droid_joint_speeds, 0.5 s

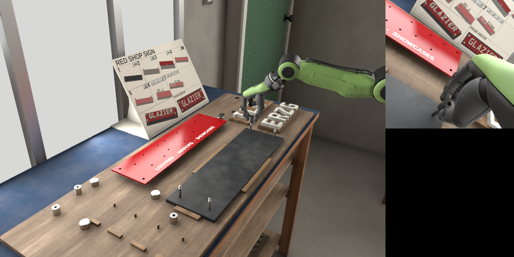R joints 50 18 50 -65 19, 712 -372 84, 0 0 -100, 88 -48 0, 10, tips 15 32 125, 24 57 125, 6 57 125, -10 43 56. Torso joints 739. Base. Camera 808 713 579, 9 -89 -45, -99 -11 1

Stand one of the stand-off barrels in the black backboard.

[-0.01, -0.01, -0.07, 0.07, 0.00, 1.00, 0.000, 0.000, 0.000, 0.000, 0.000, 0.000, 0.000, 0.000, 0.000, 0.000, 0.000, 0.000, 0.000, 0.000, 0.000, 0.000]
